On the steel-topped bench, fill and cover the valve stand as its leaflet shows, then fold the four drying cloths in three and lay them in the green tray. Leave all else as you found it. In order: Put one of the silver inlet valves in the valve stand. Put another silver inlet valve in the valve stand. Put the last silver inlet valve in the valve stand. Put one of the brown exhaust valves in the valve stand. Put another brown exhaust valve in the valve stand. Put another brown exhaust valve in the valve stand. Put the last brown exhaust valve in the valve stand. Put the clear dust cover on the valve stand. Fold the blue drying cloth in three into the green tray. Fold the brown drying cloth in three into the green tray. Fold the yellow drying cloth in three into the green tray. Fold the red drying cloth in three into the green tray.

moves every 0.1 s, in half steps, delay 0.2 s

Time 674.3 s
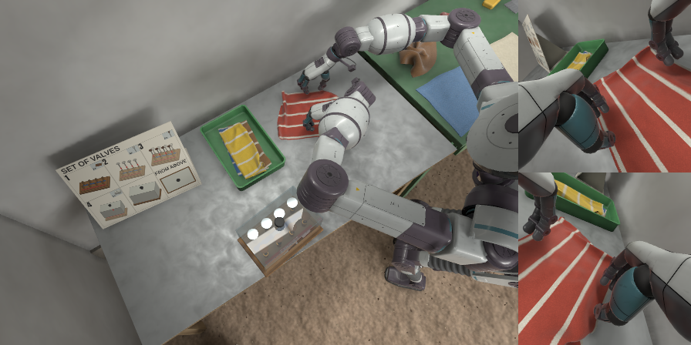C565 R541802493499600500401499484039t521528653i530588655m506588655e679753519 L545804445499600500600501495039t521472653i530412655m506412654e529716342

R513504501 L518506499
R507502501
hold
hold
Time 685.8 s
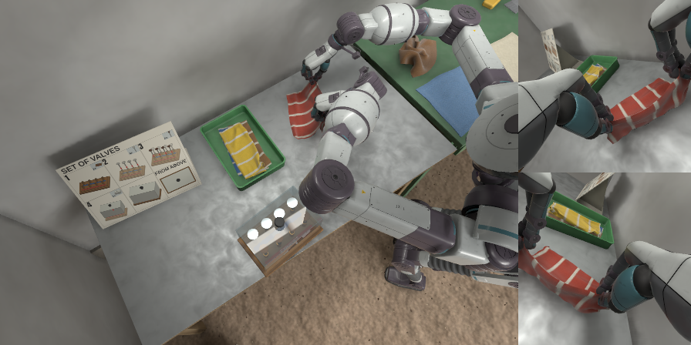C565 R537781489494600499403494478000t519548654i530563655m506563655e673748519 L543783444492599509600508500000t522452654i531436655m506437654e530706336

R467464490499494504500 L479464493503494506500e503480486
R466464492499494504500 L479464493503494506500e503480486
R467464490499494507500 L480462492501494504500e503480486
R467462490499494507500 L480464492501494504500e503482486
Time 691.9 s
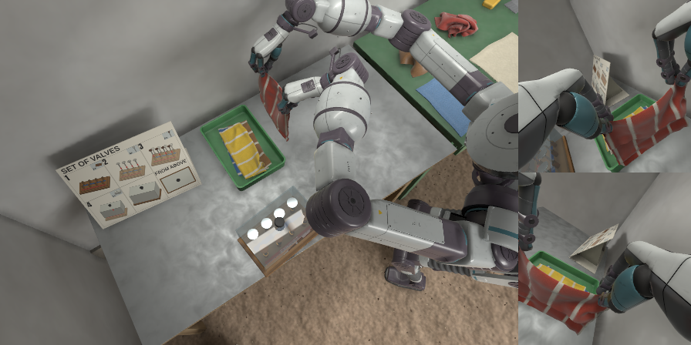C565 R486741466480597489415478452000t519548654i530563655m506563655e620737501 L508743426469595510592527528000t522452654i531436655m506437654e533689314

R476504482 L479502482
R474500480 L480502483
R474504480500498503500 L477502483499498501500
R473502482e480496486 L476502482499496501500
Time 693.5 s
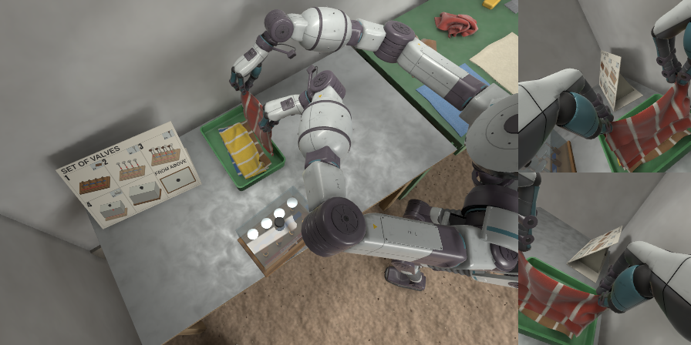C565 R469750454479597488416476451000t519548654i530563655m506563655e606740491 L492752414468595504590529532000t522452654i531436655m506437654e530694306

R490526493 L489526494
R484522490 L484522490497500500500
R480514486 L480514486497500500500
R477510483 L476510484
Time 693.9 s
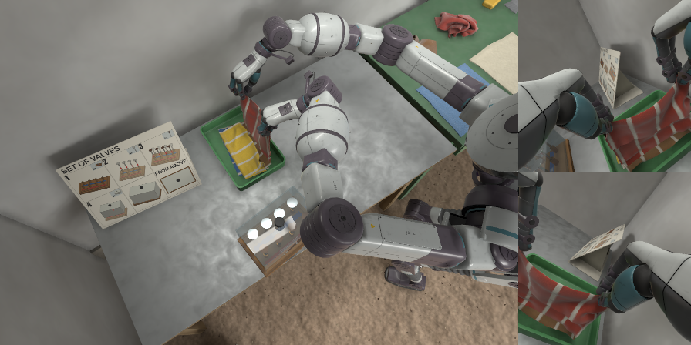C565 R468756453479597488417476450000t519548654i530563655m506563655e605743490 L490758413469595503590529532000t522452654i531436655m506437654e529697306

R475508483 L475508483
R473510482 L473510482499500499500
R472510483 L473510482e499504487
R475510483 L473510485497500500500e500500489
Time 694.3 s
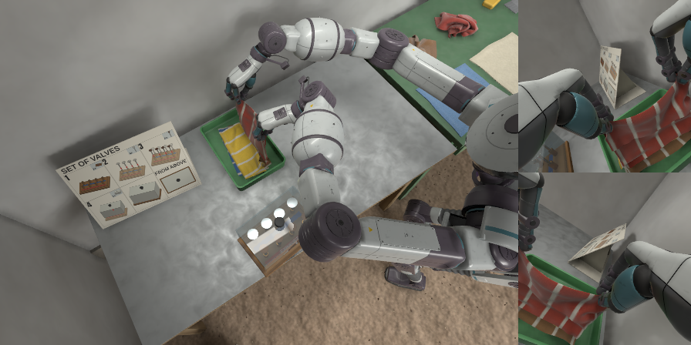C565 R463758449479597488417476450000t519548654i530563655m506563655e600744486 L486760410469595502590529532000t522452654i531436655m506437654e528699303

R475512483 L476510484
R476512484 L476510484
R479512484 L476510484500498500500
R482508487 L479510487
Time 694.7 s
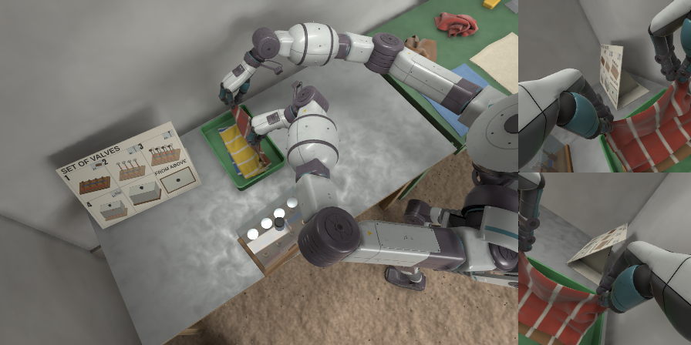C565 R458760446479597488417476450000t519548654i530563655m506563655e596744481 L480762406469595500590529531000t522452654i531436655m506437654e528700301

R486506492 L486508492
R490504493e491494492 L493506496
L497502497
hold
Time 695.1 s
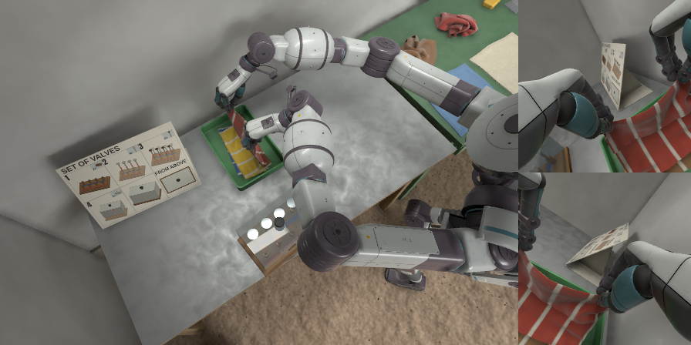C565 R454762444479597488417476450000t519548654i530563655m506563655e593744478 L476764404469595500590529532000t522452654i531436655m506437654e527701299

hold
hold
L500500500499500499500
hold
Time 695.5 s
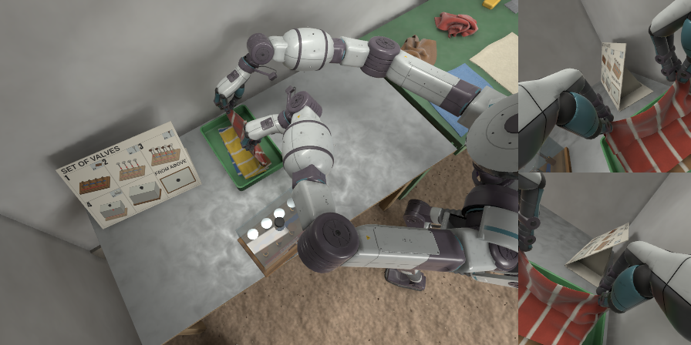C565 R454762443479597488417476450000t519548654i530563655m506563655e593744478 L476764404469595500590529532000t522452654i531436655m506437654e527701299

hold
R497502500 L499502499
R494504497 L494504497
R492508494 L492508494
R489510492 L487510493
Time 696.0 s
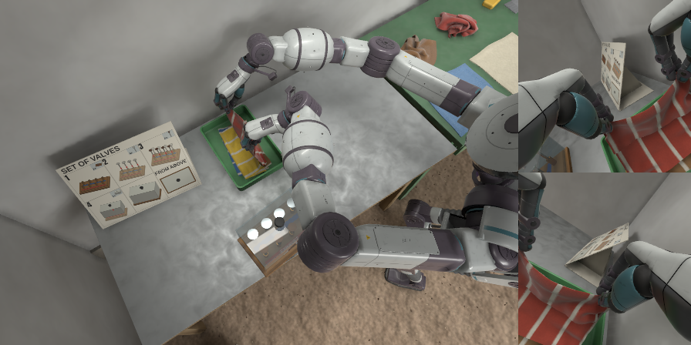C565 R453762443479597488417476450000t519548654i530563655m506563655e593744478 L476764404470595500590529532000t522452654i531436655m506437654e527701299

R487514490 L484514490497500500500
R484516490500502500500 L483514489e500500497
R484518490 L483516489
R483516489 L483514489
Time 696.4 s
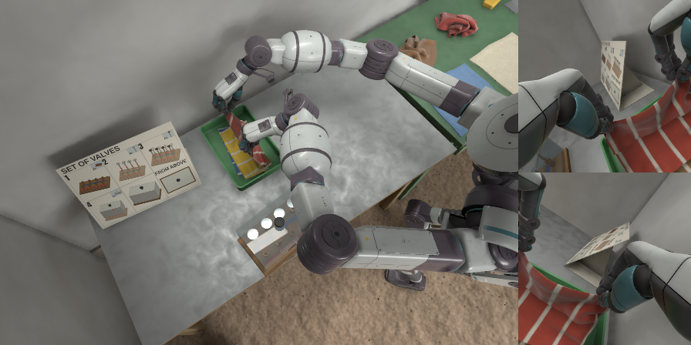C565 R451764442479597488417476450000t519548654i530563655m506563655e591745475 L474767402470595499590529531000t522452654i531436655m506437654e527702298

R483516486 L483518489
R482516487 L482518487499498499500
R484518490 L483518489
R484518490 L484518490
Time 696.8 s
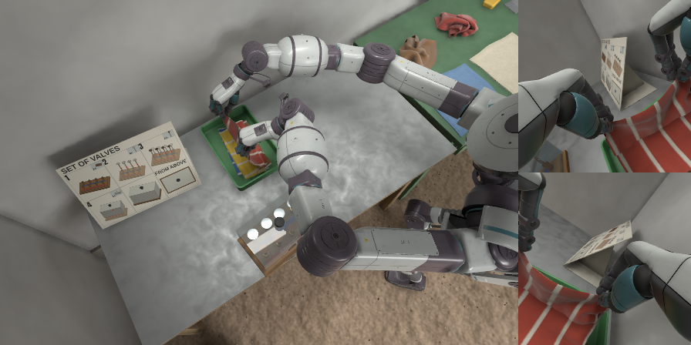C565 R448768439479597488416476451000t519548654i530563655m506563655e588746472 L470770400470595498590529531000t522452654i531436655m506437654e526704297

R484518490 L484518490499500501500
R483518489 L484518490
R484518490 L484518490
R486520489 L484518490
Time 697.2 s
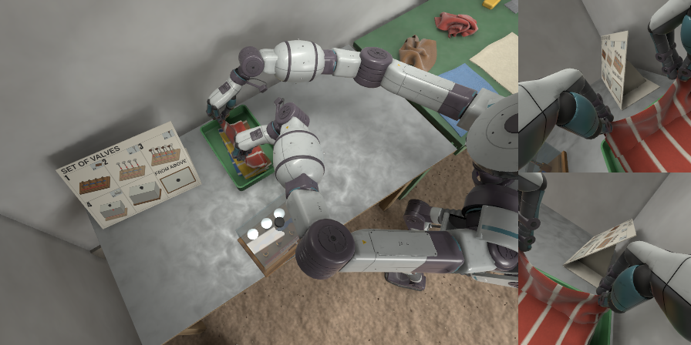C565 R444771437479597488416476451000t519548654i530563655m506563655e586747468 L467774397470595497590529532000t522452654i531436655m506437654e525706296

R484518490 L483518489e499504501
R484520490 L484518490499500499500
R486520489 L486520492
R489522492 L489522492
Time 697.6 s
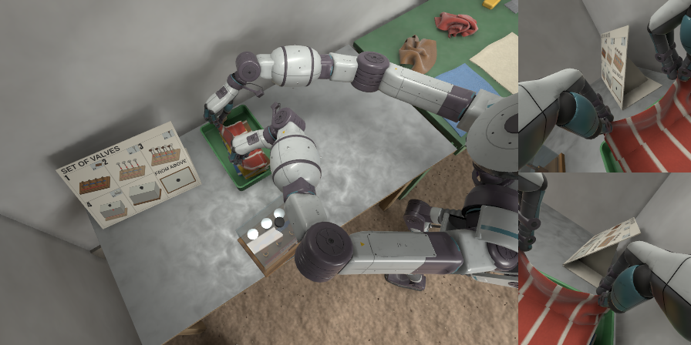C565 R441775435479597488416476451000t519548654i530563655m506563655e583749464 L464777395470595497590529532000t522452654i531436655m506437654e525708295

R493522496 L492524494
R497522500 L497520497
R504518504 L507518504499498501500
R514514508e513506521 L513514510
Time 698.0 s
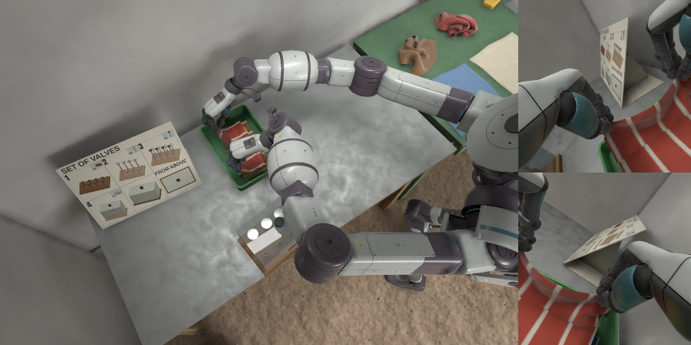C565 R439780434479597488416476451000t519548654i530563655m506563655e582751462 L462782394471596496591529531000t522452654i531436655m506437654e524710294

R520512511e521508530 L520514514497500500500
R521512516e521508530 L520512514
R520514511497500500500 L520514514499500499500
R517514511 L518514513
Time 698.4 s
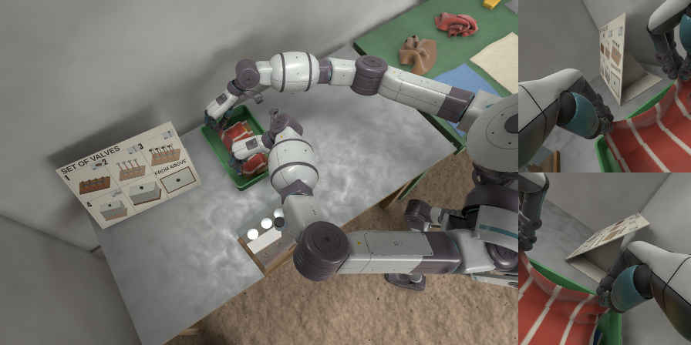C565 R442783436479597488416476451000t519548654i530563655m506563655e585753467 L464785396471596495590529531000t522452654i531436655m506437654e524711297

R517518511499500499500 L517516511
R517516511 L516516510
R517516511 L516518510e500500514
R517518511 L517518511
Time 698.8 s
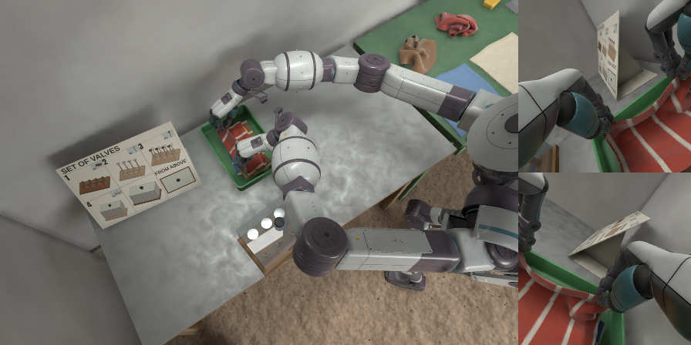C565 R445786438479597488416476452000t519548654i530563655m506563655e589755471 L468788398471596495590529532000t522452654i531436655m506437654e523713300

R517518511 L517518511
R516518513 L517518511
R517518508 L517518511
R517518511 L517518511
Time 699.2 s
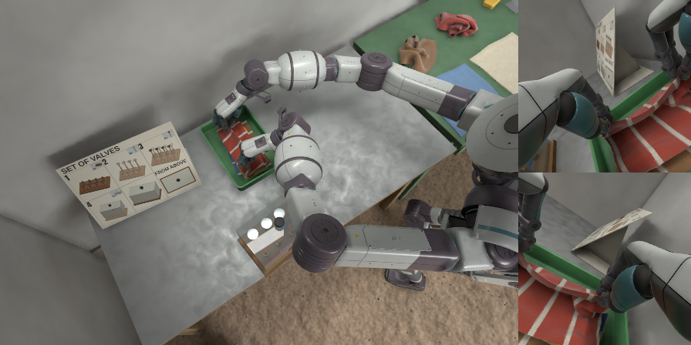C565 R449789440479597488416476452000t519548654i530563655m506563655e592758475 L471791400471596495590529532000t522452654i531436655m506437654e523714302

R517516511 L516518510
R516516510 L517518511
R514518508 L516516510
R513516510 L514514508
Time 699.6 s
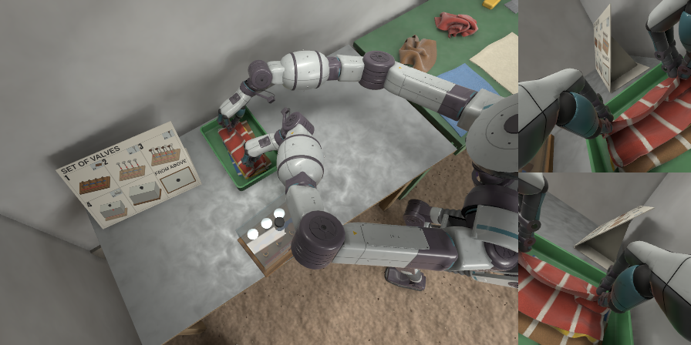C565 R452793442479597488416476452000t519548654i530563655m506563655e595761478 L475795403471596495590529532000t522452654i531436655m506437654e523716305

R511512508e511500511 L510512507
R508508506 L508510506
R508504503 L507506504
R506506503 L506506503
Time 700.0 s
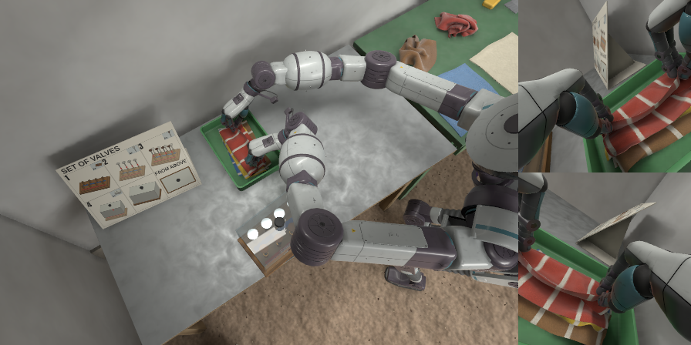C565 R454796444479597488416476452000t519548654i530563655m506563655e598761480 L477798404471596495590529531000t522452654i531436655m506437654e522717307

hold
hold
hold
hold
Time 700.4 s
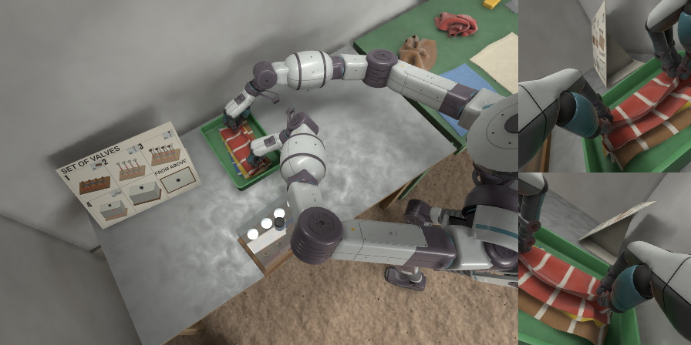C565 R455796445479597488416476452000t519548654i530563655m506563655e598762481 L478799405471596494590529531000t522452654i531436655m506437654e522717307

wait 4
R504502501 L501502501
R506504503 L503504503
R508506506 L507506504
R510508507 L510506507497498500500
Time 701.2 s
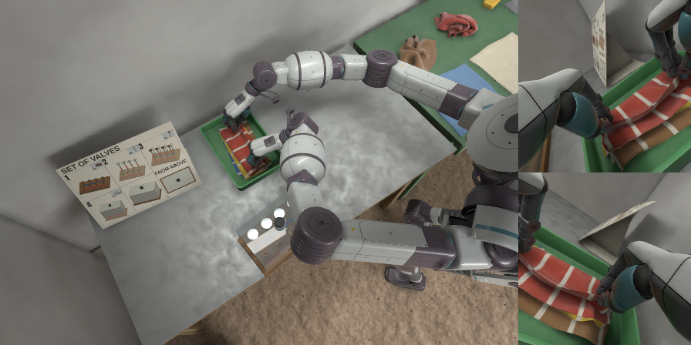C565 R456797445479597488416476452000t519548654i530563655m506563655e599762482 L478799405471596495590529532000t522452654i531436655m506437654e522718308

R513508507 L511508508e501498518
R513508507500498500500 L511508508e501498516
R513508510 L510508507e500502508
R511508508 L510508504e500504511
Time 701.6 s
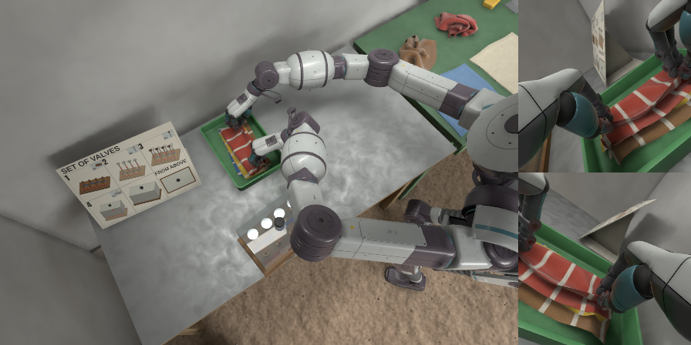C565 R458798446479597488416476452000t519548654i530563655m506563655e601763483 L480800406471596493590529532000t522452654i531436655m506437654e522718310

R510506507 L508508506
R510506504 L508508506
R507506504 L507506504
hold
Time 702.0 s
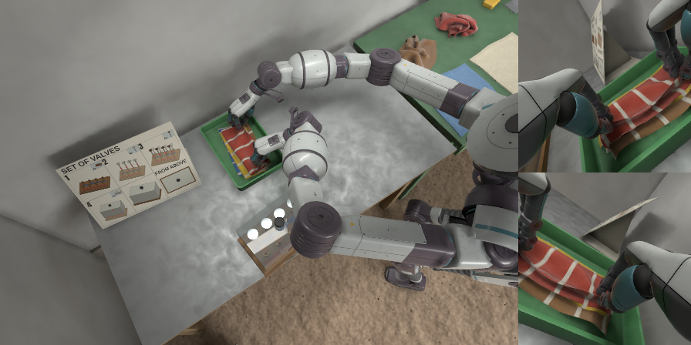C565 R460800448479597488416476451000t519548654i530563655m506563655e603764485 L482802407471596493590529532000t522452654i531436655m506437654e522718312

R503502503 L501502501
R501500501
hold
hold
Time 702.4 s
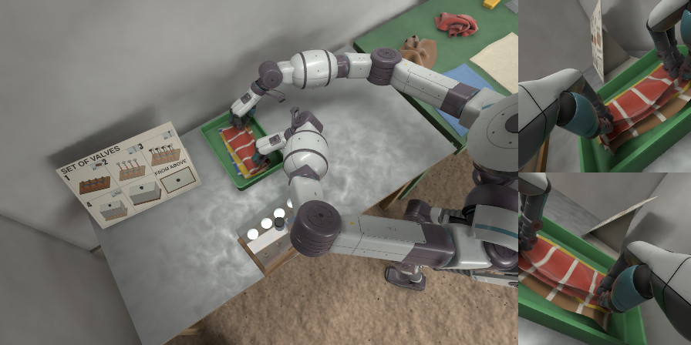C565 R461800448479597488416476451000t519548654i530563655m506563655e604765486 L483802408471596493590529532000t522452654i531436655m506437654e522719312

hold
Rt505530488i499483492m501492495 L500498500t503470488i497520492m500505497
R500498500t504514494i499497497m500501497 Lt501486494i498507496m500497499
R500496500t502497499i499511500m500512500 L500496500t500504498i498491500m500488500
R500496500t501489500i498515501m500513500 L500496500t499511499i498491498m500486501
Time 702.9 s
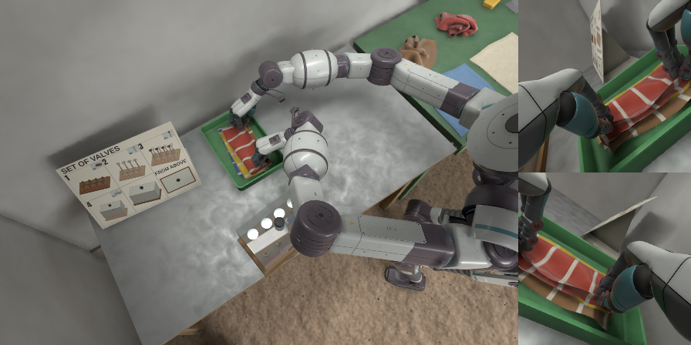C565 R461800448479597488416476451000t520548654i533563655m506564655e604764486 L483802408471596493590529532000t522451654i533436656m506437653e522719312

R500496500t503487501i499515500m500514501 L500496500t500514500i498485499m500486502
R500496500t501490501i500509500m500507500 L500496500i499490499m500493501
Rt500497500i500502500m500502500 Lt500503500i499495500m500498500
R500496500i500499500 L500496500t500501500i500499500m499500500
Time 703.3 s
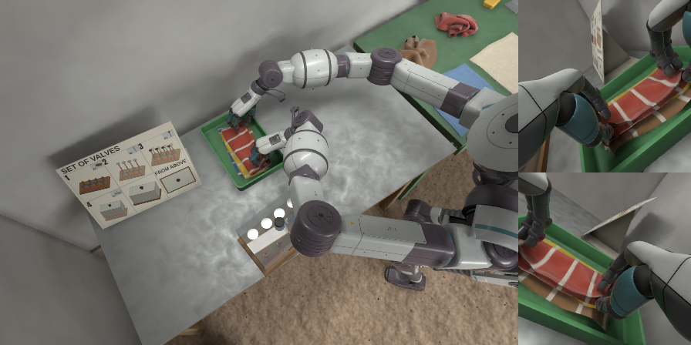C565 R461799448479597488416476451021t522538654i530579654m506579655e604764486 L483801408471596493590529532021t521463653i530422654m506421655e522718312

R500492500t500497500i500502500m500503500 L500492500t500503500i500497501m500496500
R501484501t500493500i500506500m500507500 L501484499t500507500i500493500m500493500
R501474501i500507500 L503472500t500506500i500494500
R501464501t500499500i500501500m500501500 L503464500t500501500i500499500m500499500e504480496
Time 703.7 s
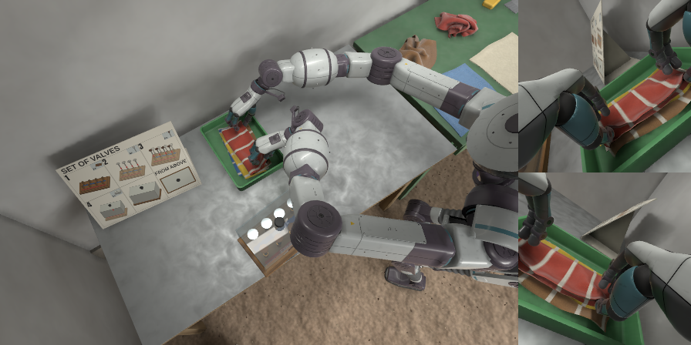C565 R461798448479597487416476451026t521535653i530581655m506581654e603763486 L483800408471596493590529532027t521466653i529418654m506418654e523718312

R503460500t500499500i500501500m500501500 L504460501t500502500i500498500m500498500e506474494
R504462501t500499500i500501500 L506462500e506476497
R503462503t500495500i500505500m500505500 L504460501t500505500i500495500m500495500e506476497
R504460501t500499500i500501500m500501500 L504462501t500502500i500498500m500499500
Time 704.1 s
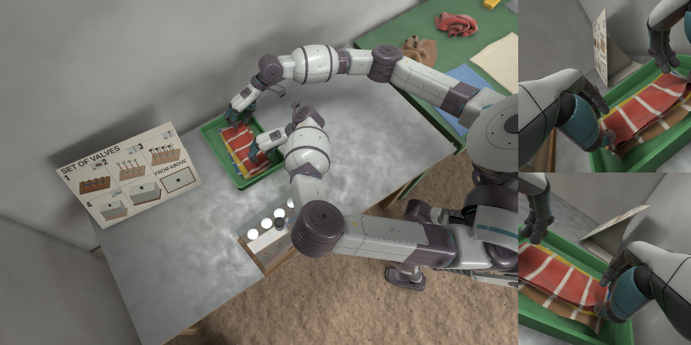C565 R462791448479597488416476451032t521532653i530584655m506585654e603760487 L484792408471596493590529532034t521469653i529415654m506414654e524713311

R506462503t500497500i500503500m500503500 L507464501t501504500i500496500m500496500
R506462503t500499500i500501500m500501500e504476507 L507462501t501502500i500499500m500499500
R504462504t500495500i500505500m500505500 L507462501t500505500i500495500m500495500
R506462503t500499500i500501500m500501500 L507462501t500502500i500499500m500499500
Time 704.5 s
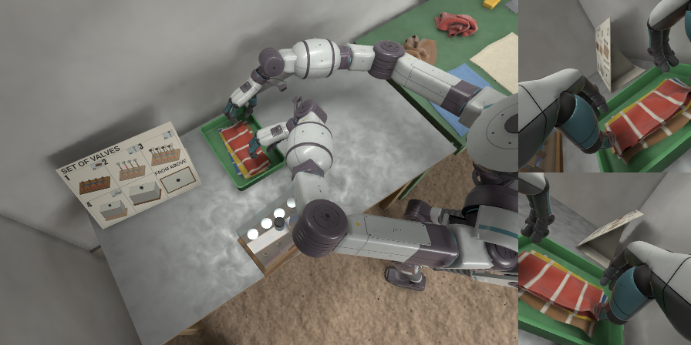C565 R463783449479597488416476451038t521529653i530588655m506588654e604756488 L485785408471596493590529532042t521473653i529411654m506411654e524709310

R506468503t500496500i500503500m500503500 L507468501t500505500i500495500m500496500
R506474503t500499500i500501500m500501500 L504472501t500502500i500499500m500499500e506482500
R503480503t500495500i500504500m500504500 L504480501t500505500i500495500m500495500e506482500
R503486503t500494500i500505500m500505500 L504486501t500503500
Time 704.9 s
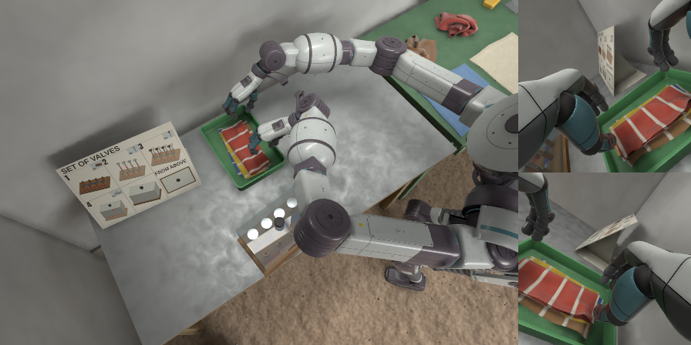C565 R464776450479597488416476451045t521526653i530591655m506591655e604753489 L486778409471596493590529532050t521477653i529407654m506407654e525706309

R501490501 L503494500m500497500
Rm500503500 Li500499500
hold
hold
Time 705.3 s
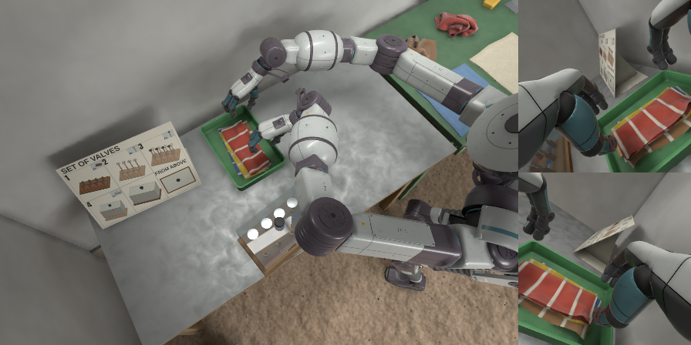C565 R464774450479597488416476451055t521520653i530595655m506596655e604752489 L487776409471596493590529532056t521480653i530404654m506404654e526705309

hold
R507496504t501498500i500503500m500502500 L506494503t500504500i500497500m500497500
R514488508500502500500t501494500i500506500m500506500 L511490506501502499500t500507500i500493500m500493500
R525480514t500491500i500510500m500509500 L518482510501504499500t500510500i500490500m500490500
R533474518501504499500t500489500i500511500m500511500 L524478513501504499500t500511500i500489500m500489500
R542468523501504499500t500488500i500511500m500511500 L533472518501506499500t500512500i500489500m500489500
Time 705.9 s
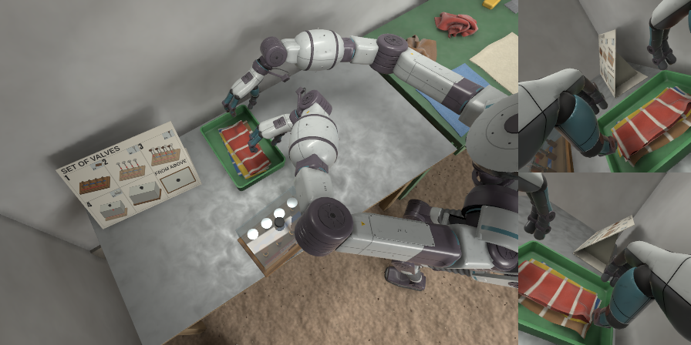C565 R466773451479597488416476452062t522517653i530599655m506600655e607751491 L488775409472596494591529531064t521484653i530399654m506399654e526704309

R550464530501504499500t500489500i500510500m500510500e544478535 L538470521503506497500t500510500i500491500m500491500
R554462531500504497500t500493500e547480535 L541468521503506497500
R557464531500504497500t500499500i499500500m500501500e550480535 L544468521503508497500t500499500i500501500m500501500
R558470530500504497500t500498500i500501500m500502500 L545472520503508497500t500501500i500499500m500499500e509480508
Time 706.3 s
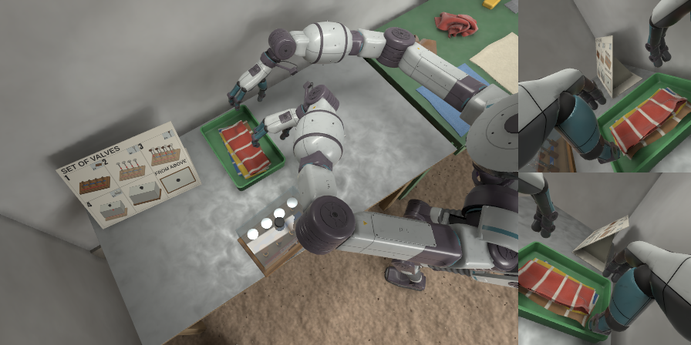C565 R475766456479597489414477454089t521503653i530613655m506613655e615748498 L494769413473596496592527528090t521497653i530386654m506387655e527701310

R559474531500504497500t500498500i500502500m500503500 L545472520503508497500e508478506
R561476532500504497500t500496500i500505500m500504500 L547476521503508497500t500504500i500496500m500496500e507484510
R562480534500504497500t500498500i500502500m500502500 L550480521501508496500t500501500i500499500m500499500e506488511
R564484532501504499500t500496500i500504500m500504500 L550482521501506496500t500503500i500497500m500496500e506488511
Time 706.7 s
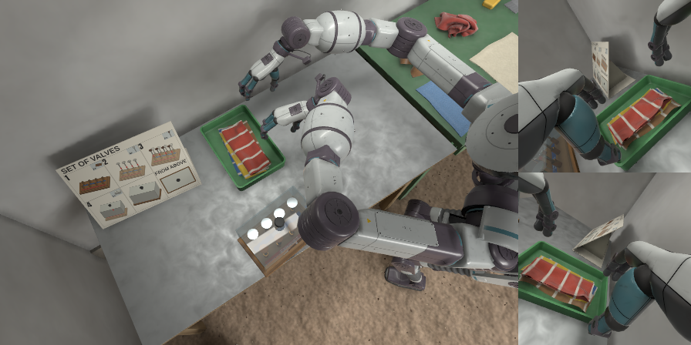C565 R487760462480598490413478456095t521500653i530615655m505616655e626745505 L504763417474597500594525524093t521499653i530385654m506386655e529697312

R564486532500504497500t500498500i500502500m500502500 L548482520503508497500t501501500i500499500m500499500e506488511
R565488531500504497500t500496500i500504500m500504500 L550484518503508497500t501504500i500496500m500495500e506490511
R564486530500504497500 L552484518503508497500t500501500i500499500m500499500e506488511
R564490530500504497500t500496500i500504500m500504500 L552488518503508497500t500504500i500496500m500496500e506492514
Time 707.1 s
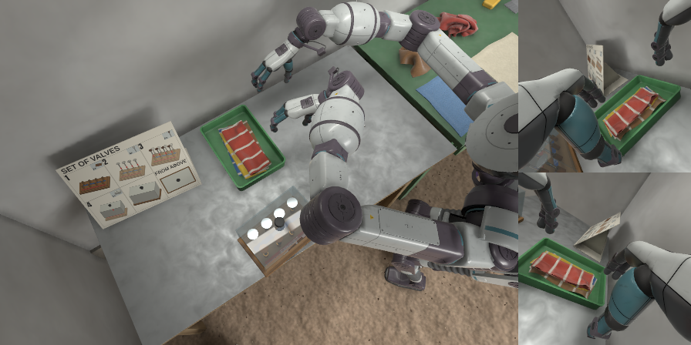C565 R500757469481598491411479459102t521497653i530619655m505619655e638744511 L514760422476597503595523519098t521501653i530383655m506383655e530695314

R564488532500504497500t500498500i500502500 L551488520504508496500t500501500i500499500m500499500e506492514
R564490532500504497500t500497500i500504500m500504500 L550488518504508496500t500504500i500496500m500496500
R564488532500504497500i500502500 L552488518503508497500t500501500i500499500m500499500
R565490531500504497500t501496500i500503500m500504500 L552488518503508497500t500504500i500496500m500496500
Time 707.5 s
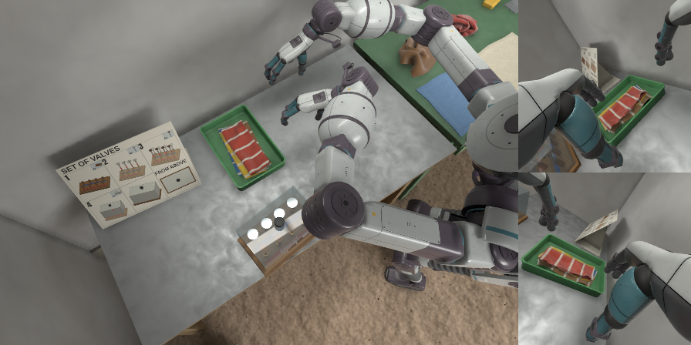C565 R513755475482598493410480462110t521493653i530623655m505623655e651743515 L524757426478597507597521514105t521505653i530379655m506379655e531693317

R564488532500504497500 L552488518501506496500t500501500i500499500m500499500
R558488530501504499500t500497499i500503499m500503500 L547490515501506496500t500504500i500496500m500495500
R550490524501504499500 L541490515503506497500t500501500i500499500m500499500e507490516
R541494518i500504499m500502500 L533492513503506497500t500504500i500497500m500495500e506492511
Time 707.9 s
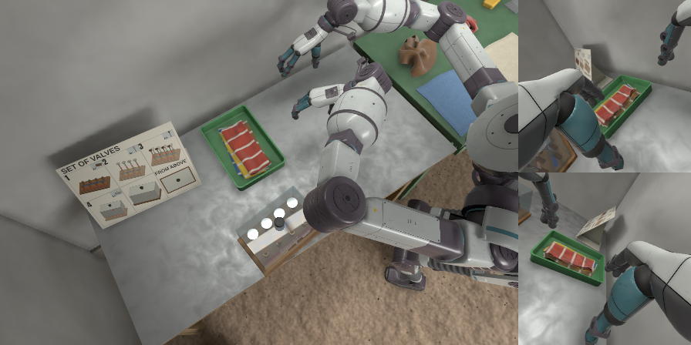C565 R526753482482598493408481465117t522489653i530626655m505627655e663743518 L535755429480598509598519510111t521508653i530376655m505376655e532692321

R535494515500502497500i500502499m501501500 L527494510t500501500i500499500m500498500e506492511
R525496514t500499500i500503499m501502500 L521496507501504499500t500503499i500496499m500495500e503496506
R518496510t500499500 L514496506
R510498504
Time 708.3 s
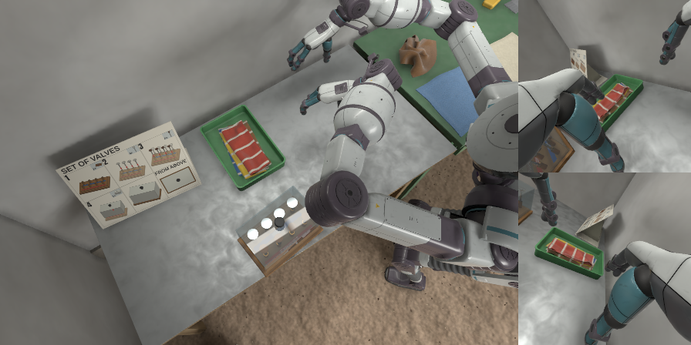C565 R534751485483598494408482466119t521487652i530628654m506629655e670742519 L541753432482598511598517507119t521511652i530372654m505372655e533691323

L503500500
hold
hold
hold
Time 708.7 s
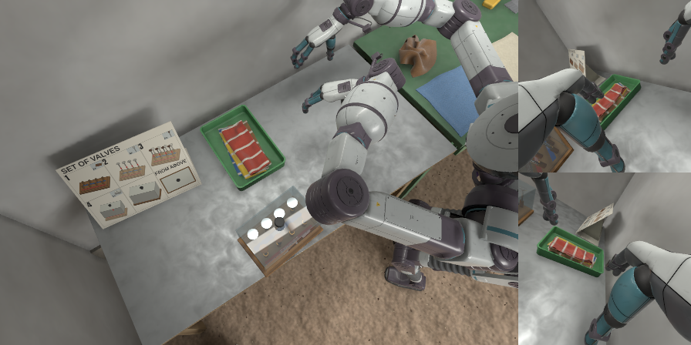C565 R536751486483598494407482466119t521487652i530630653m506630655e672742519 L543753433482598512598517506119t521513652i530370654m505370655e533690323

hold
hold
hold
hold
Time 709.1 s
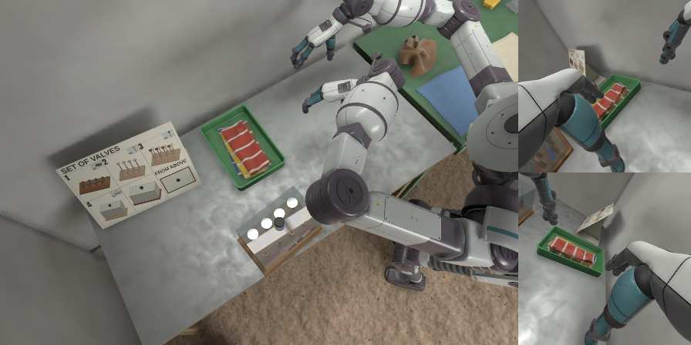C565 R536751486483598494407483466119t521487652i530630653m506630655e672742519 L543753433482598512598517506119t521514652i530370654m505370655e533690323

hold
hold
hold
hold
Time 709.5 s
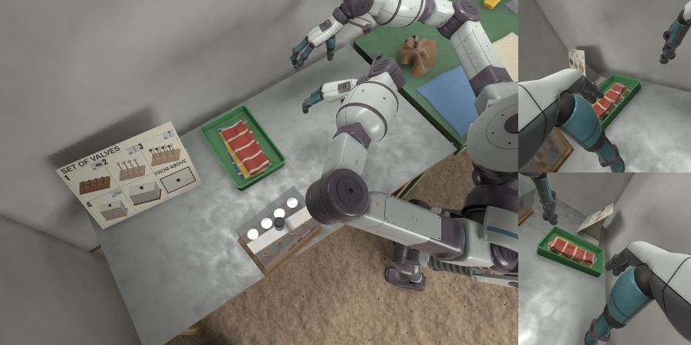C565 R536751486483598494407483466119t521487652i530630653m506630655e672742519 L543753433482598512598517506119t521514652i530370654m505370655e533690323

done
